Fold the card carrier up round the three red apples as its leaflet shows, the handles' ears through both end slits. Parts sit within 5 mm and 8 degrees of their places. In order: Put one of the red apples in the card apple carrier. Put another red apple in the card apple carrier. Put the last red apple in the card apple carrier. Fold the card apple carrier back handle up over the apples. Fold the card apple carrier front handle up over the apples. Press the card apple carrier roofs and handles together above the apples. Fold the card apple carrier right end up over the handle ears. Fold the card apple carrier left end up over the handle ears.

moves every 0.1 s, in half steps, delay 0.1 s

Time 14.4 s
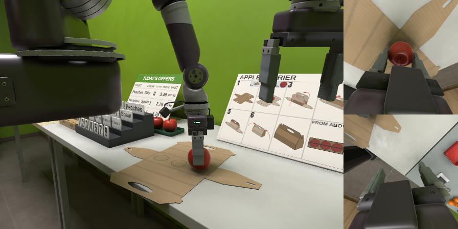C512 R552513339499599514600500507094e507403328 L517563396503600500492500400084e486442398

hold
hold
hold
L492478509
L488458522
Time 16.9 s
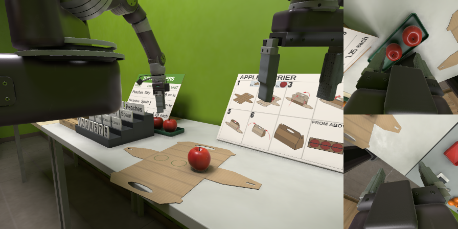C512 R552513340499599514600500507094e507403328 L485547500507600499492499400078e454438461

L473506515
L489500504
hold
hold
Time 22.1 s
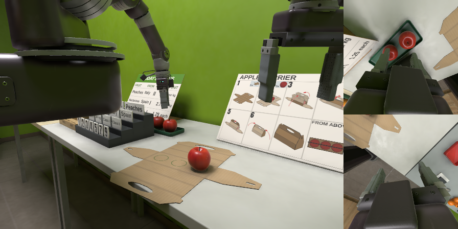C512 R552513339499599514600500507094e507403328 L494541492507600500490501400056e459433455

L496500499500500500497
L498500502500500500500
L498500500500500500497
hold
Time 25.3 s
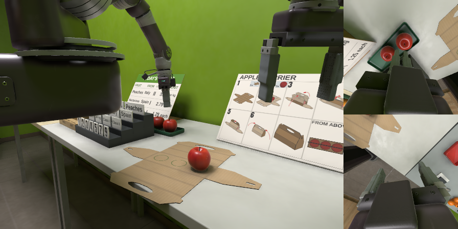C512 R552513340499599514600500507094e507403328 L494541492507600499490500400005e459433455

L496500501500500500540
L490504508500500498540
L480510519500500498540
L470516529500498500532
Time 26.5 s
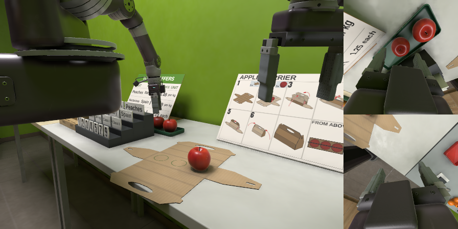C512 R552513340499599514600500507094e507403328 L482549504507600500492500400077e453441464

hold
L498510498
L500522498
L502532498
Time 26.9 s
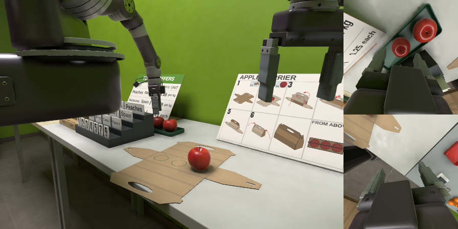C512 R552513340499599514600500507094e507403328 L482551504507600500492500400077e453443464

L500540498
L498542498
L498538500
L498528500
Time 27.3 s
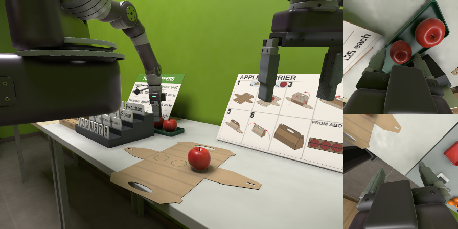C512 R552513340499599514600500507094e507403328 L483561504507600499492500400077e454450466

L498518498
L498508498
hold
hold
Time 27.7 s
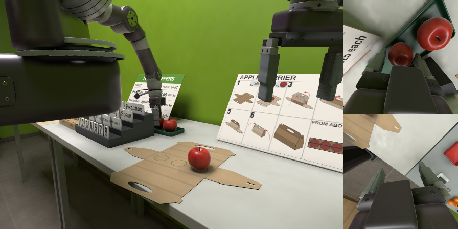C512 R552513340499599514600500507094e507403328 L483563504507600500492500400077e455453466

L498498498500500500497
hold
L500498500500500500497
L500498500
L498498498500500500497
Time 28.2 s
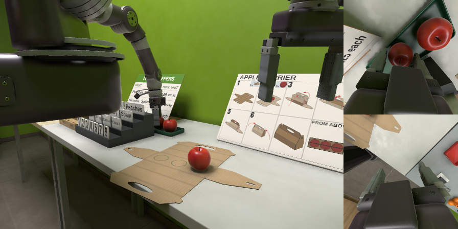C512 R552513340499599514600500507094e507403328 L483563504507600499492500400071e455453466

hold
L498498500500500498497
hold
L498498500500500500497
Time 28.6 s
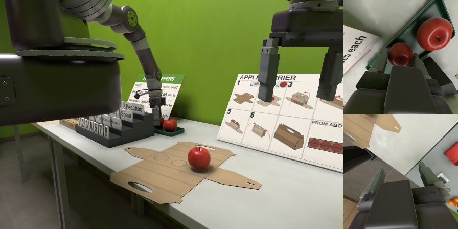C512 R552513340499599514600500507094e507403328 L483563504507600499492500400065e455453467

hold
L500498498500500500497
L500498498500500500497
L498498498500500500497
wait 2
L500482500500500500497
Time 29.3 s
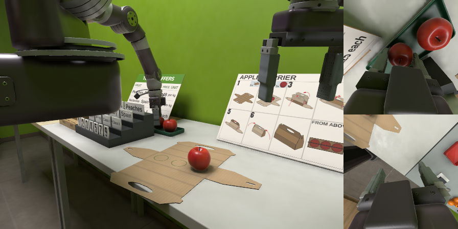C512 R552513340499599514600500507094e507403328 L483563504507600499492500400064e455453467

L500464500
L504442501
L511428498
L528428483500502500500
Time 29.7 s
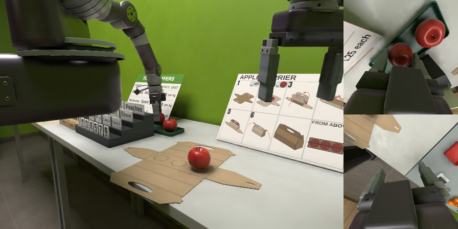C512 R552513340499599514600500507094e507403328 L484554505507600500492500400064e454444464

L545436466
L551448442500502500500
L553462424500502500500
L545476411500502500500
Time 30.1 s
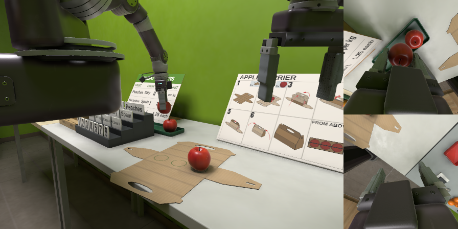C512 R552513340499599514600500507094e507403328 L493542495507600500491501400064e459434455

L534486403498502500500
L525496397498504500500
L518506395
L513512397
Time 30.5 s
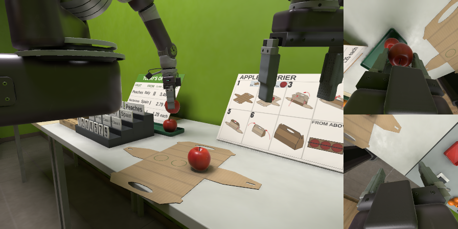C512 R552513339499599514600500507094e507403328 L501540474507600500489501401064e464428443

L507516396498502500500
L503520395498504500500
L501522394
L499524396498502500500
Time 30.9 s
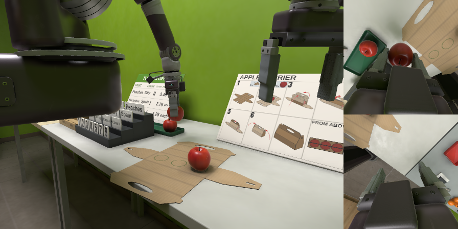C512 R552513339499599514600500507094e507403328 L503544451507600500487501401064e469427432

L495526397498502500500
L495528397498504502500
L495530397
L495532397498502500500
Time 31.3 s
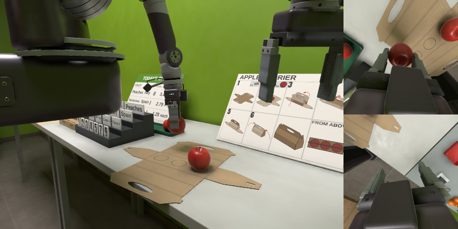C512 R552513339499599514600500507094e507403328 L503550429506600500485501401064e475429419

L494530401
L494522422498502498500
L496514446
L497508471
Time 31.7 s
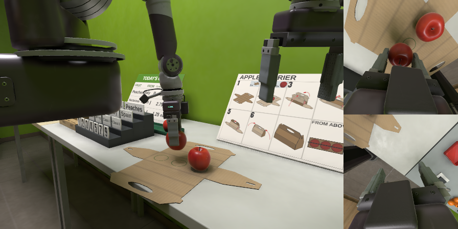C512 R552513339499599514600500507094e507403328 L502556410507600500484501401064e479432408

hold
L500498498
hold
L498498500
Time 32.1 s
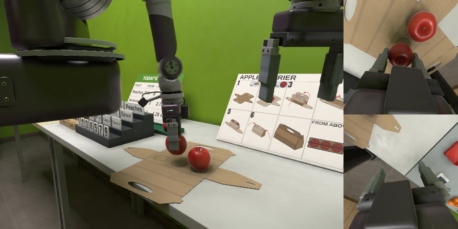C512 R552513339499599514600500507094e507403328 L502557407507600499484500401064e479433407

hold
hold
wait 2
L496498501
hold
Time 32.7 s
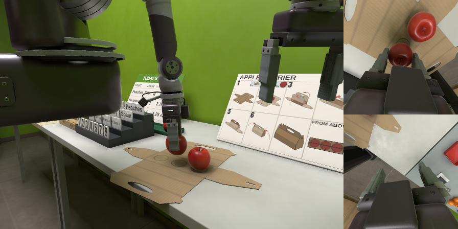C512 R552513339499599514600500507094e507403328 L502557407507600499484500401064e479433407

L498498502
hold
hold
L501506496
L503514493
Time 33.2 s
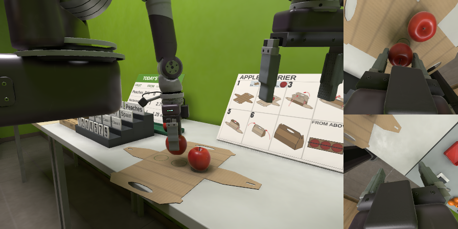C512 R552513339499599514600500507094e507403328 L502558407507600499484500401064e479434407

L503520493
L503522493
L503516494
L498508498
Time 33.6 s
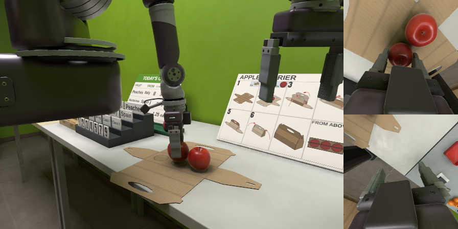C512 R552513339499599514600500507094e507403328 L504563406506600499484500401064e481438405

L498502500
L498500502500502498520
hold
L498498500500500500500
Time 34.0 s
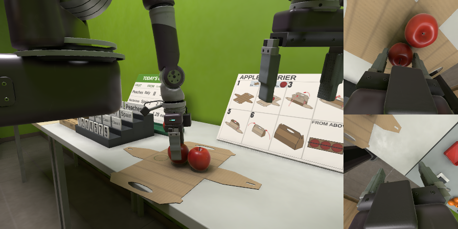C512 R552513339499599514600500507094e507403328 L504563406507600499483501401084e481439405

hold
hold
hold
L488482508500500502500
L480462519499500504500
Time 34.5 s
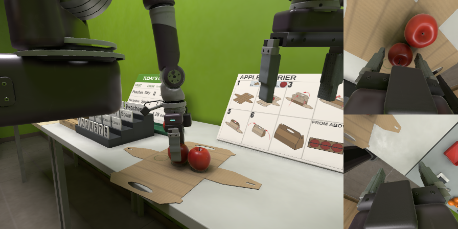C512 R552513339499599514600500507094e507403328 L503563406506600499483500401084e481437406

L476448542497502506500
L473444566497504506497
L478452583
L486464595500502500500
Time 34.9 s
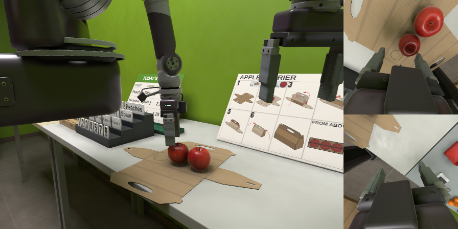C512 R552513339499599514600500507094e507403328 L499552416504600497481498402081e474428416

L491474602501502496497
L497478603501502492500
L499484604504504491500
L497488605503504493500
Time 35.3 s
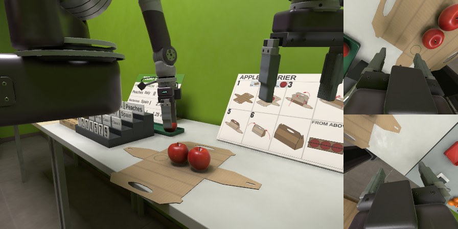C512 R552513339499599514600500507094e507403328 L498546438508600496479498402078e466426430

L499492606503502494500
L499494606503502496500
L499498606502502498500
L499504606502502498500
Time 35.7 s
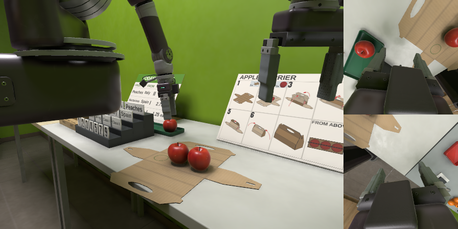C512 R552513339499599514600500507094e507403328 L498545461512599496477499403078e462429442

L497508603502502498500
L494512599502502498500
L494512578502502498500
L494512552502502498500
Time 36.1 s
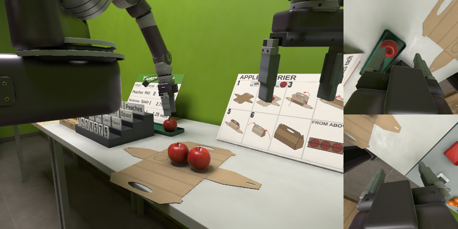C512 R552513340499599514600500507094e507403328 L497547483513599496475499403078e460437453

L495506528
L498502510
hold
hold
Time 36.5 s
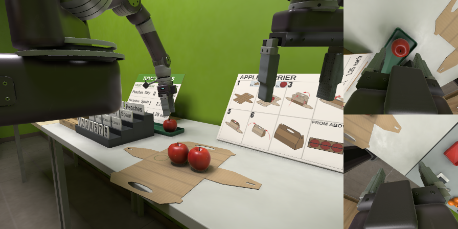C512 R552513340499599514600500507094e507403328 L497549488513599496474500403078e459439455

hold
L498498500
hold
L498500500500500502500
L496504499502500509500
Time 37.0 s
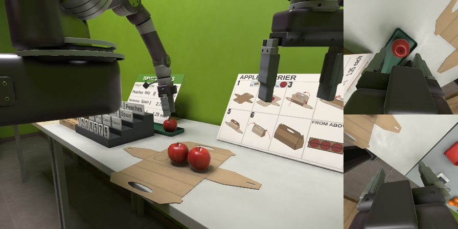C512 R552513340499599514600500507094e507403328 L497549489512599497475500403078e460440455

L496508499505500517500
L496514499507500526500
L496520499507500526500
L496526501507500520500
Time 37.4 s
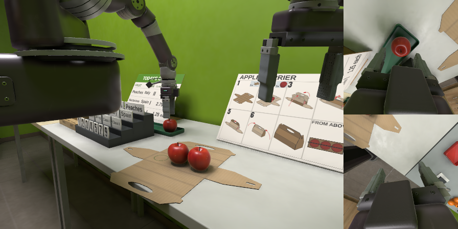C512 R552513340499599514600500507094e507403328 L496552489496600501474500403078e465444454

L496532501506500513500
L496540499
L496538497
L498526500
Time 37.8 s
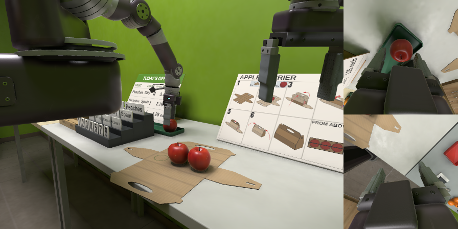C512 R552513340499599514600500507094e507403328 L496561489490599503474500403078e468452454

L498514500
L498506500
hold
hold
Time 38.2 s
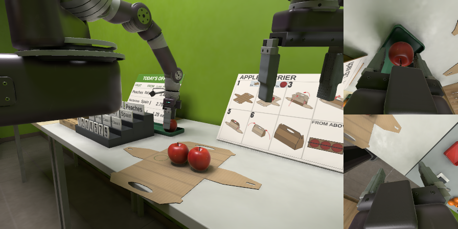C512 R552513339499599514600500507094e507403328 L496563489490599503474500403078e468454455

L498498498500500500497
hold
L500498500500500500497
hold
L498498500500500500497
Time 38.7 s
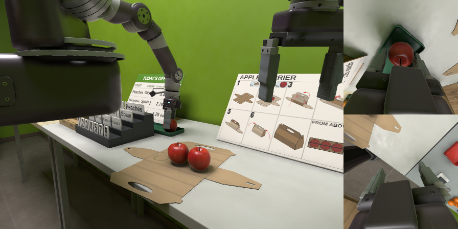C512 R552513339499599514600500507094e507403328 L496563489490599503474500403072e469454455

hold
L498498498500500500497
hold
L498500500500500500497
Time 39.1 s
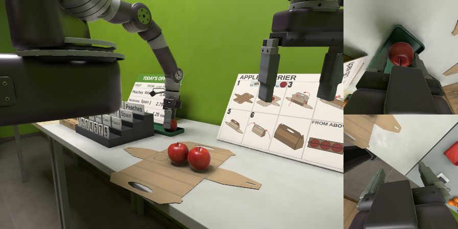C512 R552513340499599514600500507094e507403328 L496563489490599503474500403066e469454455

hold
L498500500500500498497
hold
L498500500500500500497
